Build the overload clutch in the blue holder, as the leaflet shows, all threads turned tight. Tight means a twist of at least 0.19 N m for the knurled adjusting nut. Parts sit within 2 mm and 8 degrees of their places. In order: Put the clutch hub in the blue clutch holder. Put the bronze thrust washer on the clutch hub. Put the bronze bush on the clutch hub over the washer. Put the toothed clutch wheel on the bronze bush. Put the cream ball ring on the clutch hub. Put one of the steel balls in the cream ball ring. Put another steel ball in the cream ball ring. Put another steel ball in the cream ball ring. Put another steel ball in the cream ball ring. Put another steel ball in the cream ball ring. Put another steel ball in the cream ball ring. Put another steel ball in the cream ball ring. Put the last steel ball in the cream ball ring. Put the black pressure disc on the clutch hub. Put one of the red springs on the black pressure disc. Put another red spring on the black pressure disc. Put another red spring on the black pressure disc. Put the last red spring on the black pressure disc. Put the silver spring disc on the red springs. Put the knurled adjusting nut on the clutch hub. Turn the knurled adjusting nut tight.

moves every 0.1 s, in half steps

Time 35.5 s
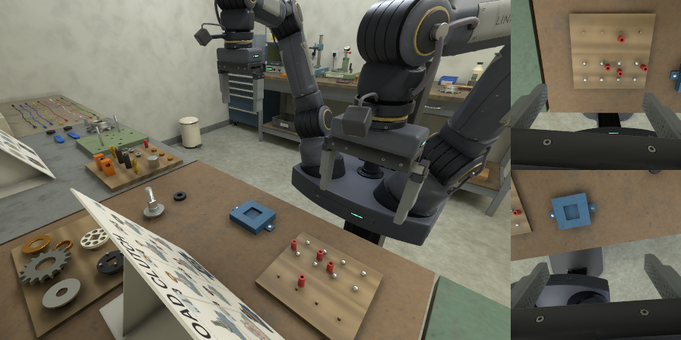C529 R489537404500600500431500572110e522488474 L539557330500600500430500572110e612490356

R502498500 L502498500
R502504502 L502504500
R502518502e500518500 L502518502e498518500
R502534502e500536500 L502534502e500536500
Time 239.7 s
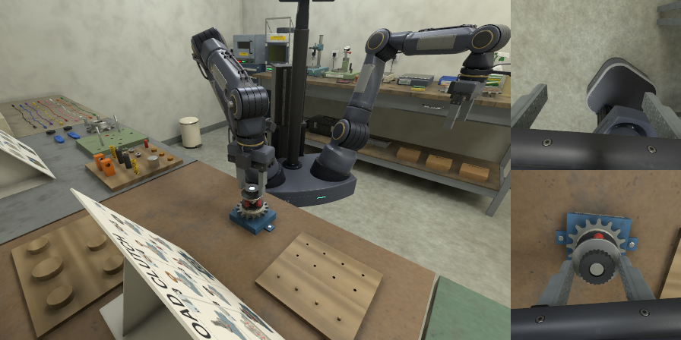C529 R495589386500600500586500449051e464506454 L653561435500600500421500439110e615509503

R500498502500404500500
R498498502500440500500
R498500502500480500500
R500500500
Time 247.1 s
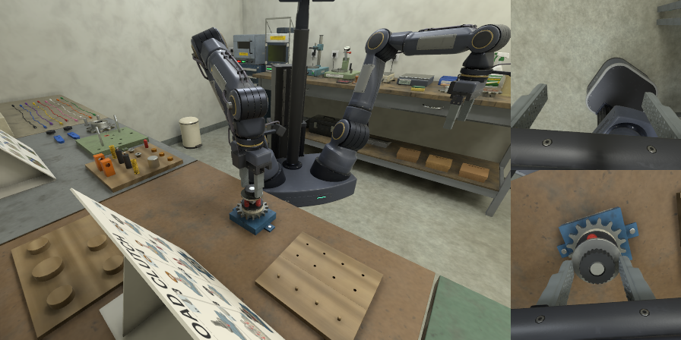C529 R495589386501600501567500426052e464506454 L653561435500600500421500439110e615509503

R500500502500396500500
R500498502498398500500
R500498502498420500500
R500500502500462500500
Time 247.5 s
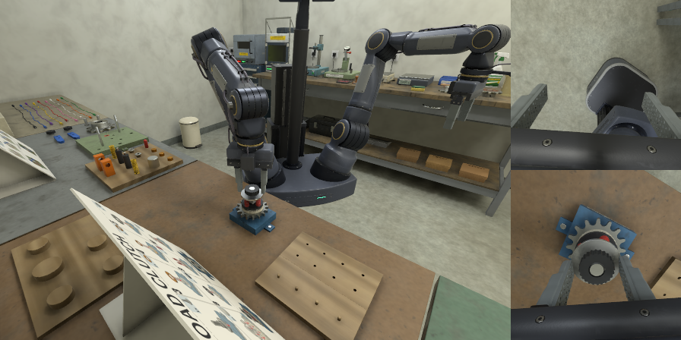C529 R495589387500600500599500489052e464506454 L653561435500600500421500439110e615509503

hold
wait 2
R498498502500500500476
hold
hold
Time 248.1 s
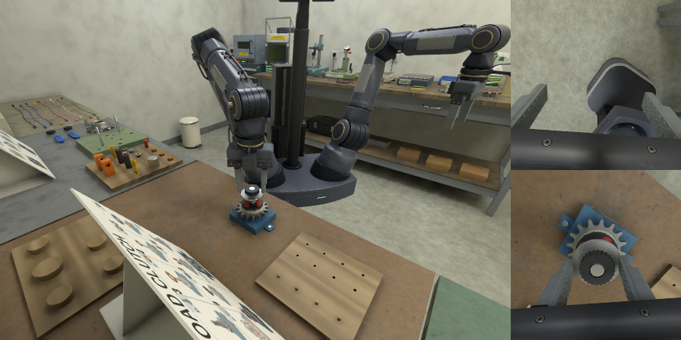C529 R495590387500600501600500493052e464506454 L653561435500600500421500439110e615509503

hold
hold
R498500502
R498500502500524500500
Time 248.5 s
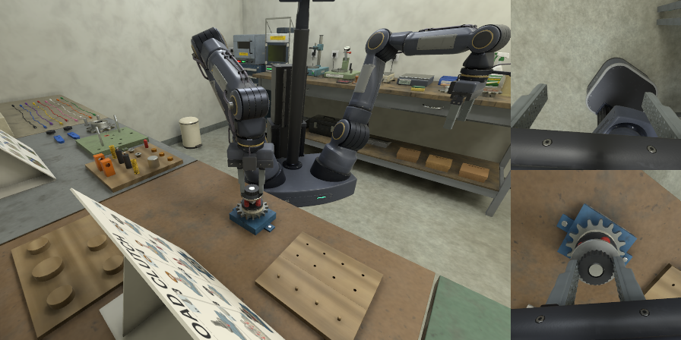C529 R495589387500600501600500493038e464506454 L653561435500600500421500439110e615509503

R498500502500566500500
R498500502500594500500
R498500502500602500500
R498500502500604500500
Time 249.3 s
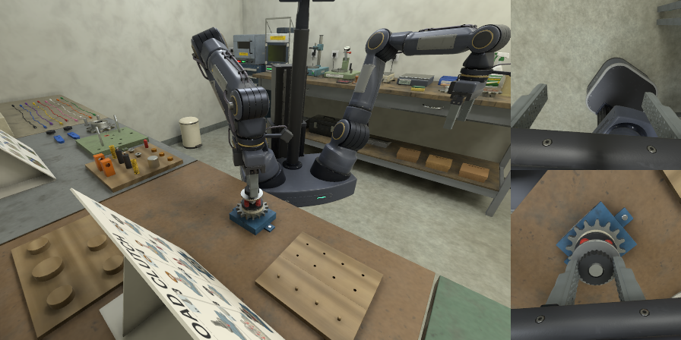C529 R495590386500600500510500401038e464506454 L653561435500600500421500439110e615509503

R496500501500604500500
R498500502500602502500
R497500503500604502500
R495500503500604500500
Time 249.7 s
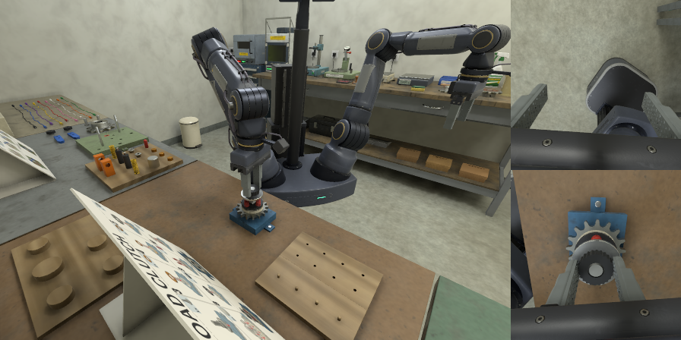C529 R495590386500600500437500422038e464506454 L653561435500600500421500439110e615509503

R495500503500604500500
R497500503500604502500
R497500503502604502500
R497500503502604500500
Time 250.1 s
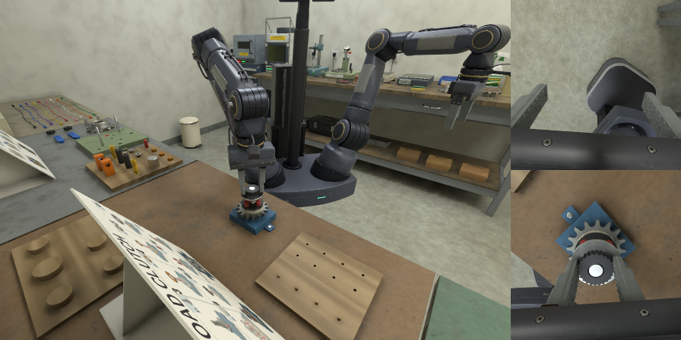C529 R495590386500600499400500491038e464506454 L653561435500600500421500439110e615509503

R497500503500602500500
R497500505500604502500
R497500503502604500500
R497500503502604500500
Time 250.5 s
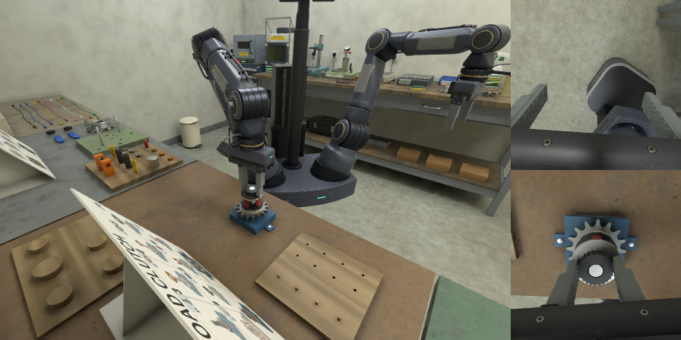C529 R495590386500600499422500563038e464506454 L653561435500600500421500439110e615509503

R499500504500606500500
R499500504500602500500
R499500504502604500500
R499500504502604500500
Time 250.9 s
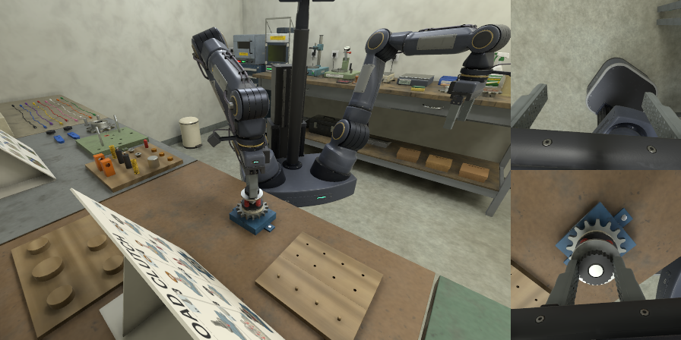C529 R495590386500600500490500600038e464506454 L653561435500600500421500439110e615509503

R499500504500602500500
R499500504500600500500
R500500502500604500500
R500500502500580500500
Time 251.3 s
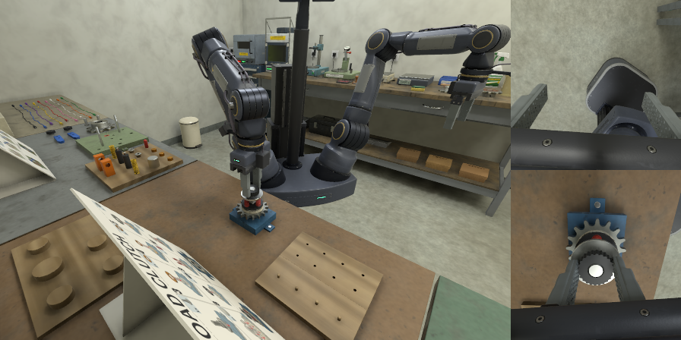C529 R495590386500600500556500583038e464506454 L653561435500600500421500439110e615509503

R500500502500536500500
hold
hold
R498500502500500500514
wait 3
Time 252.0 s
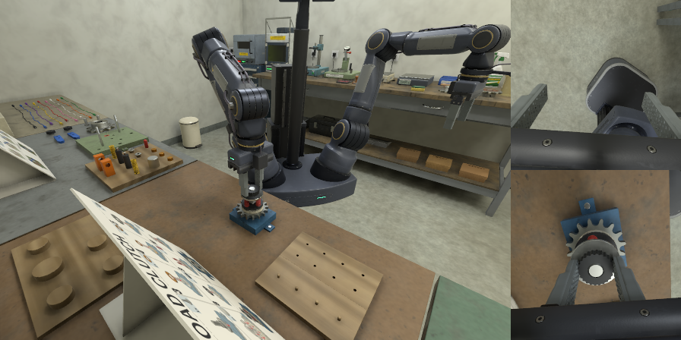C529 R495590386500600500575500566038e465506454 L653561435500600500421500439110e615509503

hold
hold
hold
hold
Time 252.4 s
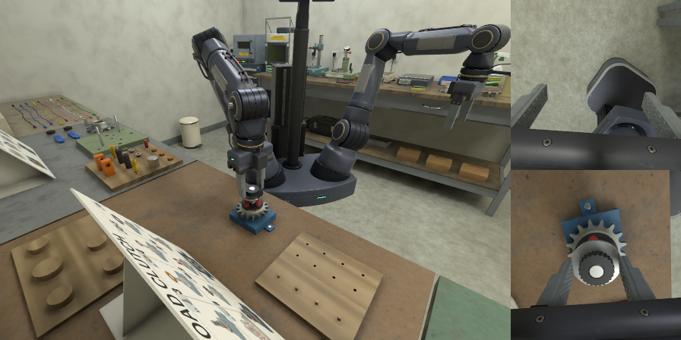C529 R494590387500600500575500566052e465506454 L653561435500600500421500439110e615509503

R500498502500494500500
R500498502500456500500
R500498500500418500500
R500500500500400500500
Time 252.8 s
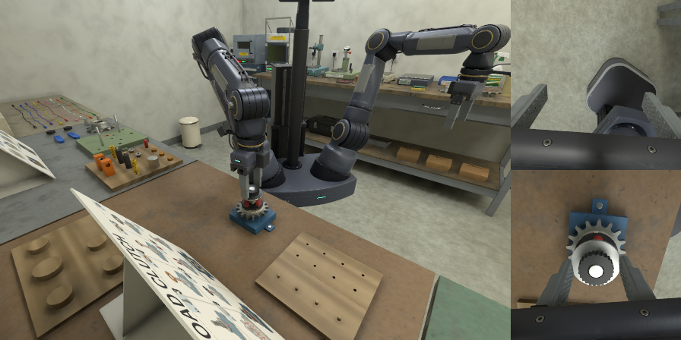C529 R495590386499600500551500586052e464506454 L653561435500600500421500439110e615509503

R500500502500396500500
R500500502500398498500
R500498502500398498500
R500498502500396500500
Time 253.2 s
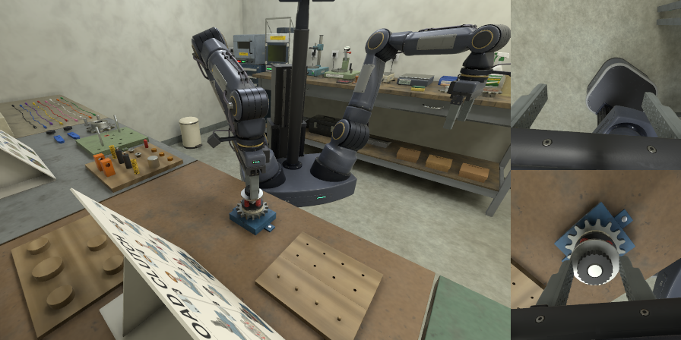C529 R495590387500600500465500594052e464506454 L653561435500600500421500439110e615509503

R500500502500396500500
R500500500500398500500
R500500500500398500500
R500498502500398500500
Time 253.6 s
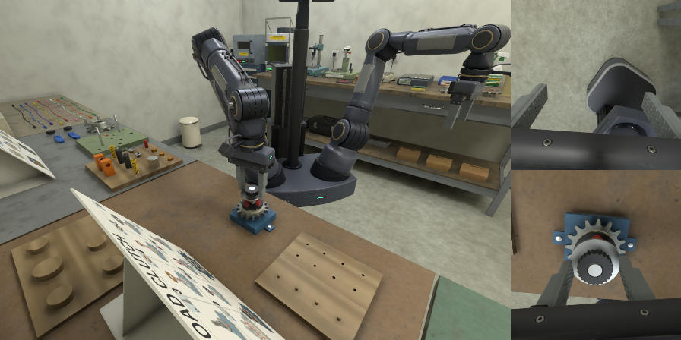C529 R495590386500600500409500542052e464506454 L653561435500600500421500439110e615509503

R500498502500398500500
R498500502500396500500
R498500502500396500500
R500500502500396500500
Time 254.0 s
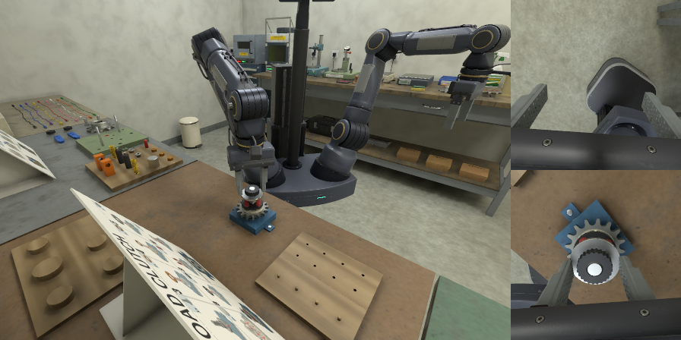C529 R495590387500600500406500466052e464506454 L653561435500600500421500439110e615509503

R500498502500396500500
R500498500500396500500
R500500500500398500500
R500500502500396500500
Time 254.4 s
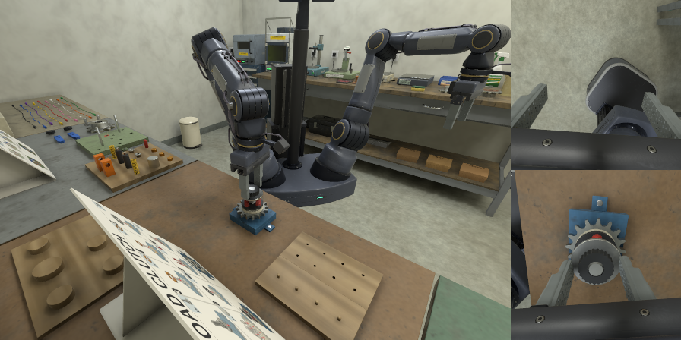C529 R495590386500600500457500410052e464506454 L653561435500600500421500439110e615509503

R500498502500396500500
R500498502500396500500
R498500502500398500500
R498500502500398500500
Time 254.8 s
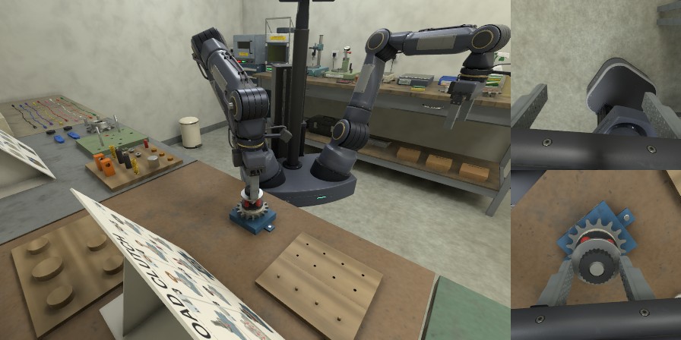C529 R495590387500600500534500406052e464506454 L653561435500600500421500439110e615509503

R500500502500396498500
R500498502500398498500
R500498500498400500500
R500498500498396500500
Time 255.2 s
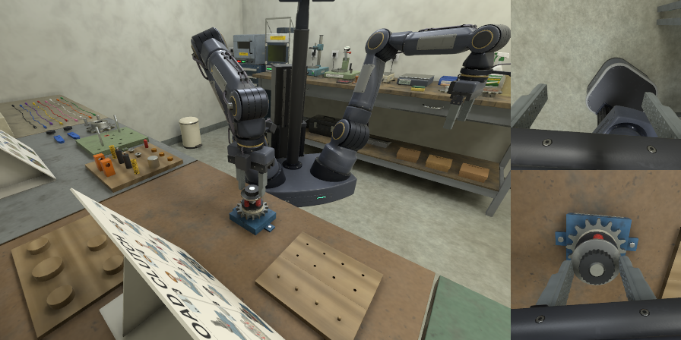C529 R495590386500600500590500457052e464506454 L653561435500600500421500439110e615509503

R500500502500402500500
R498500502500442500500
hold
R500498502500498500500
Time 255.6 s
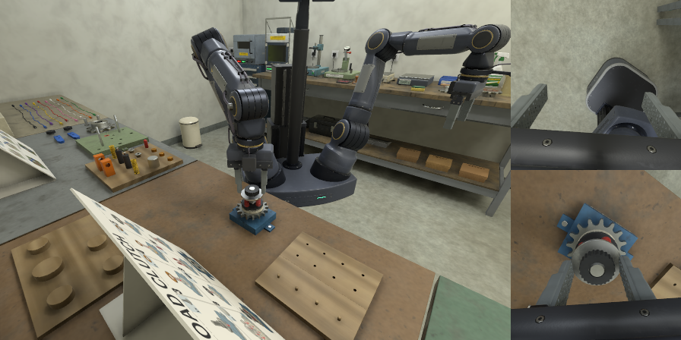C529 R495590387500600501600500492052e464507454 L653561435500600500421500439110e615509503

hold
R500500502500500500476
hold
hold
hold
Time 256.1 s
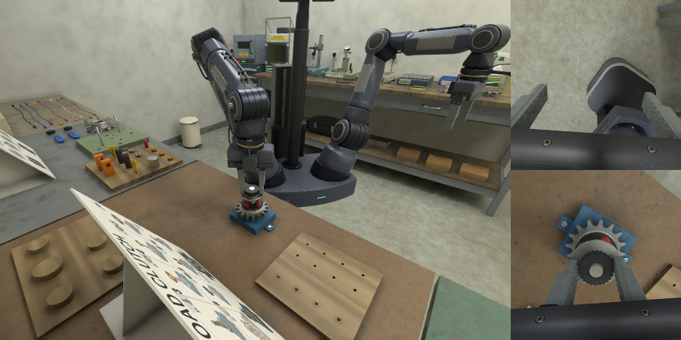C529 R495590387500600501600500492039e464507454 L653561435500600500421500439110e615509503

hold
hold
R498498502500508500500
R498498502500544500500
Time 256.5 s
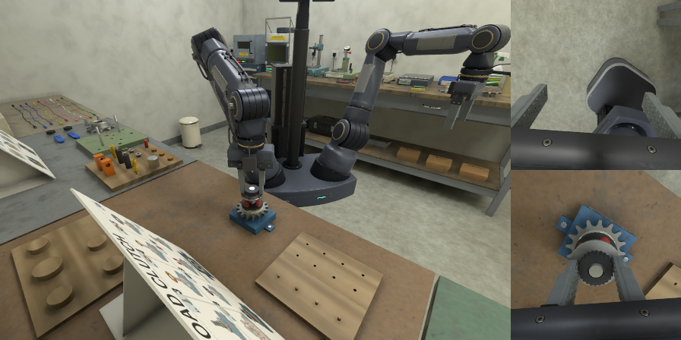C529 R495590387500600501600500490039e464507454 L653561435500600500421500439110e615509503

R498498502500584500500
R498498502500604500500
R498498502500606500500
R498498502500608500500
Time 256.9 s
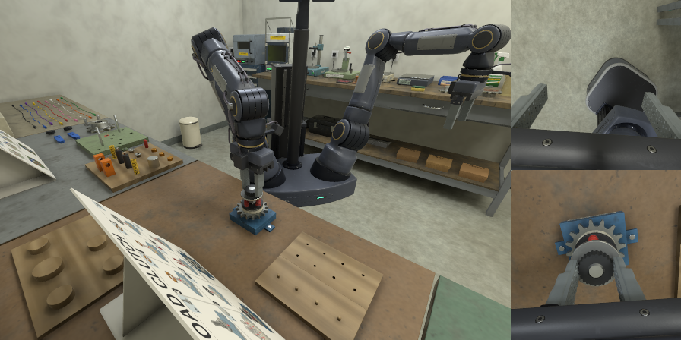C529 R495590387501600500562500421039e464506454 L653561435500600500421500439110e615509503

R496500501500606500500
R496500501500604502500
R496500501500608502500
R496500501500608500500
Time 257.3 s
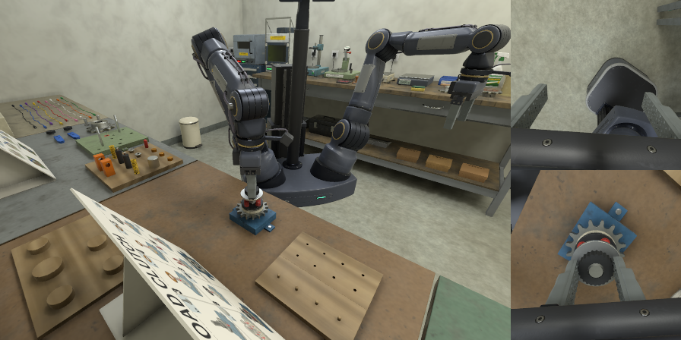C529 R495590386501600500487500401039e464506454 L653561435500600500421500439110e615509503

R495500503500608500500
R497500503502608502500
R497500503502606500500
R497500503500606500500
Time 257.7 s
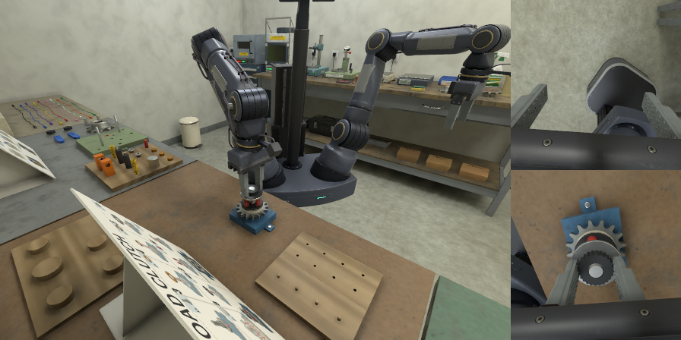C529 R495590386501600500426500433039e464506454 L653561435500600500421500439110e615509503

R497500503500608500500
R497500503502608500500
R497500503502608502500
R497500503500604502500
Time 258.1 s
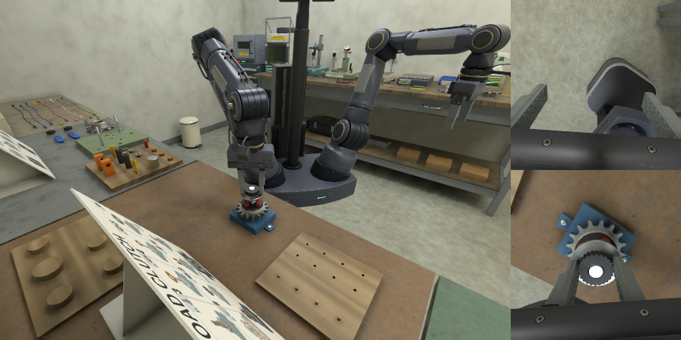C529 R495590386500600500401500517039e464506454 L653561435500600500421500439110e615509503

R497500503500608502500
R497500503500606500500
R497500503500608500500
R499498504502606500500
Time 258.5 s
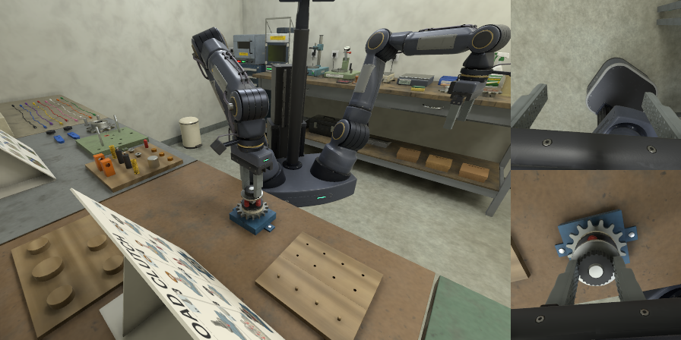C529 R495590386500600500443500582039e464506454 L653561435500600500421500439110e615509503

R499500504502606500500
R499498504500606500500
R499498504500608500500
R497500503500606500500
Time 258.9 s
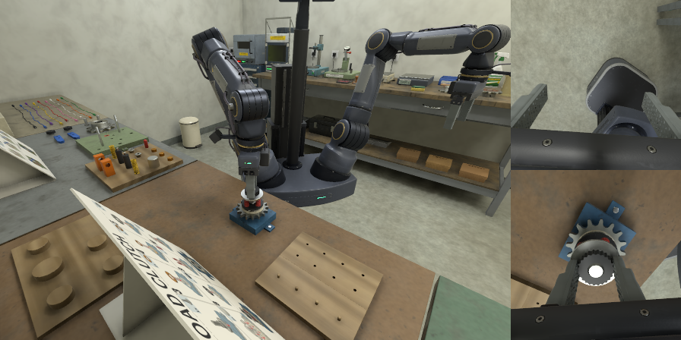C529 R495590386500600500519500598039e464506454 L653561435500600500421500439110e615509503

R497500503500600500500
R499498504500566500500
R500498502500524500500
hold
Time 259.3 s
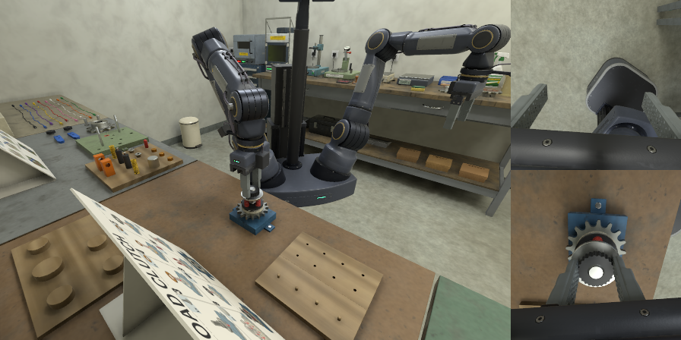C529 R494590386500600500554500584038e464506454 L653561435500600500421500439110e615509503

hold
R500498502500502500532
hold
hold
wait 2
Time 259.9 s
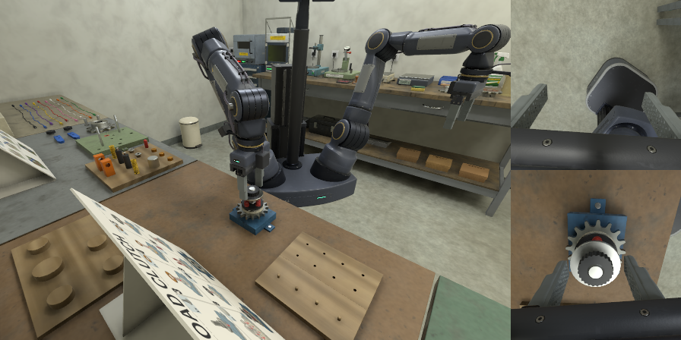C529 R495590387500600500555500584070e464506454 L653561435500600500421500439110e615509503

hold
R500488502
R500468502
R499446504
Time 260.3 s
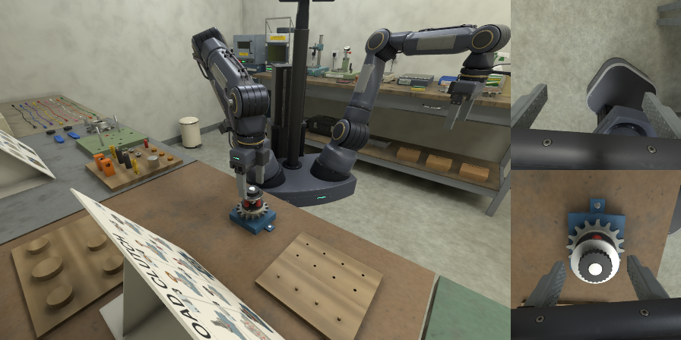C529 R495587387500600500555500583070e464506455 L653561435500600500421500439110e615509503

R498432508
R499430522
R499434545
R497444561
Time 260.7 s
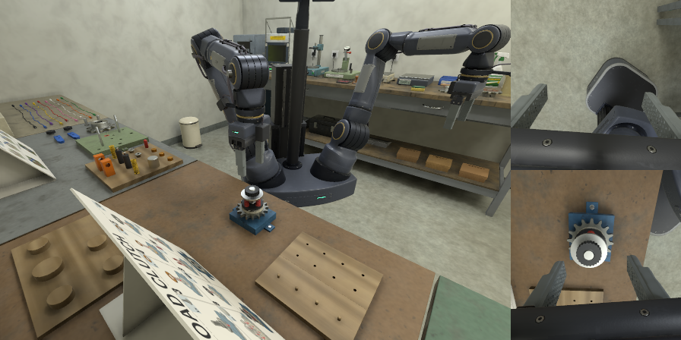C529 R495572392500600500555500584070e462507462 L653561435500600500421500439110e615509503

R495450571
R497460565
R498470549
R498482530
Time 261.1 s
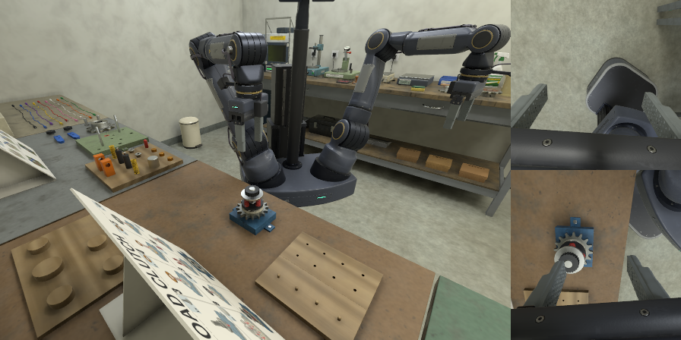C529 R494564404500600500555500584070e457509474 L653561435500600500421500439110e615509503

R499492514
hold
hold
hold
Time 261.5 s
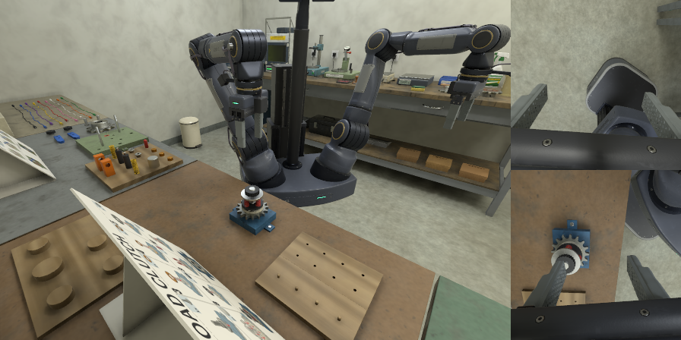C529 R494562407500600500555500584070e457510475 L653561435500600500421500439110e615509503

hold
hold
hold
hold
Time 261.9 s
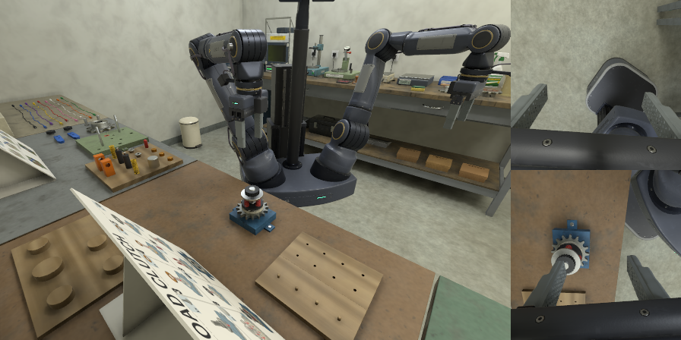C529 R494562407500600500555500584070e457510475 L653561435500600500421500439110e615509503

hold
hold
hold
hold
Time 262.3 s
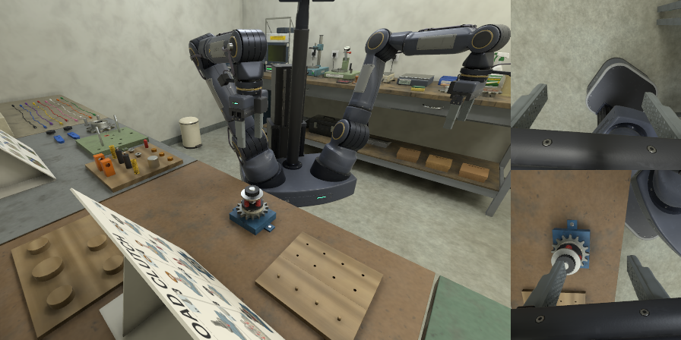C529 R494562407500600500555500584070e457510475 L653561435500600500421500439110e615509503

done
